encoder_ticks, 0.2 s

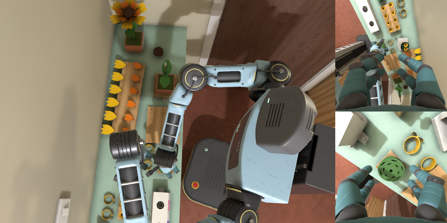R joints 95 -14 -118 84 -81 61 -54, 338 126 66, 0 0 -100, 85 -53 0, 77, tips 19 -47 131, 19 47 131, -19 47 131, -19 -46 131. L joints 116 45 -87 102 -67 106 57, 426 169 390, 0 0 -100, 100 -8 0, 29, tips 19 23 131, 19 -22 131, -19 -22 131, -19 22 131. Torso joints 730. Base. Camera 288 254 1284, 9 -28 -95, -94 -33 0
3133,1889,702,3006,1128,2743,1438,77,19,-47,131,19,47,131,-19,47,131,-19,-46,131,3372,2557,1058,3213,1291,3256,2695,29,19,23,131,19,-22,131,-19,-22,131,-19,22,131,730,0,0,2048

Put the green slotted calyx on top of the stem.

3117,1887,697,2997,1117,2740,1437,78,19,-47,131,19,47,131,-19,46,131,-19,-46,131,3372,2557,1058,3213,1291,3256,2695,29,19,23,132,19,-22,131,-19,-22,130,-19,22,131,731,0,0,2048
